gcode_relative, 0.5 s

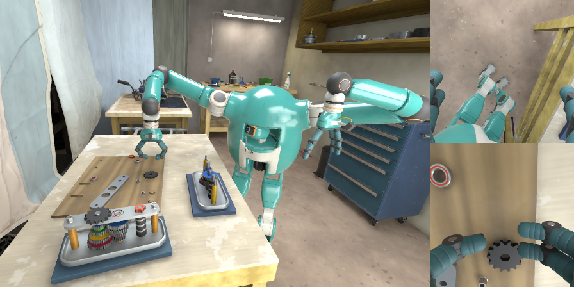R 376 -441 60, 0 -1 -100, -44 90 -1, 31, tips 0 -25 130, 12 23 131, -12 23 130. L 358 231 218, 0 0 -100, 69 -73 0, 126, tips 0 75 145, 12 -74 147, -12 -74 147. Base. Camera 1170 75 503, -90 -26 -36, -30 95 7

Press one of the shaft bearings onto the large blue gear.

T1 G91 G1 X-21.8 Y-80.9 Z-26.0 A0.5 B-0.5 C0.1 S30.8
